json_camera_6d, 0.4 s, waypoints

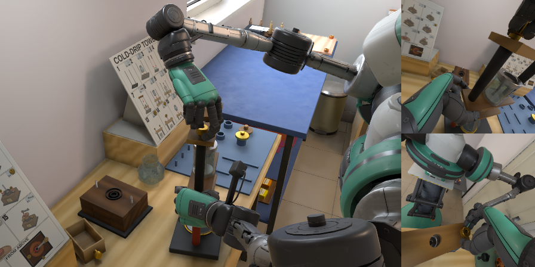R 1 -11 753, -5 83 55, 66 44 -61, 29, tips 15 25 125, 24 69 125, 6 69 125, -10 40 66, -21 39 59. L -7 138 848, 11 -1 99, 99 13 -11, 35, tips 16 -11 125, 16 -77 125, 6 -45 62, -10 -43 56, -22 -42 51. Base. Camera 1565, 4 -83 -55
{"right": {"position": [0.001, -0.011, 0.753], "rotation": [0.754, -0.332, 0.567, 0.655, 0.441, -0.613], "gripper": 0.029, "thumb": [0.015, 0.025, 0.125], "index": [0.024, 0.069, 0.125], "middle": [0.006, 0.069, 0.125], "ring": [-0.010, 0.040, 0.066], "little": [-0.021, 0.039, 0.059]}, "left": {"position": [-0.007, 0.138, 0.848], "rotation": [0.123, -0.992, -0.028, 0.986, 0.125, -0.107], "gripper": 0.035, "thumb": [0.016, -0.011, 0.125], "index": [0.016, -0.077, 0.125], "middle": [0.006, -0.045, 0.062], "ring": [-0.010, -0.043, 0.056], "little": [-0.022, -0.042, 0.051]}, "base": [0.000, 0.000, 0.000]}

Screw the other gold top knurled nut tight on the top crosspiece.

{"right": {"position": [0.000, -0.012, 0.754], "rotation": [0.759, -0.327, 0.562, 0.649, 0.450, -0.614], "gripper": 0.025, "thumb": [0.015, 0.028, 0.124], "index": [0.024, 0.066, 0.125], "middle": [0.006, 0.067, 0.125], "ring": [-0.010, 0.040, 0.066], "little": [-0.021, 0.039, 0.059]}, "left": {"position": [-0.007, 0.137, 0.848], "rotation": [0.123, -0.992, -0.028, 0.986, 0.125, -0.106], "gripper": 0.020, "thumb": [0.020, -0.045, 0.117], "index": [0.019, -0.045, 0.115], "middle": [0.006, -0.045, 0.062], "ring": [-0.010, -0.043, 0.056], "little": [-0.022, -0.042, 0.051]}, "base": [0.000, 0.000, 0.000]}
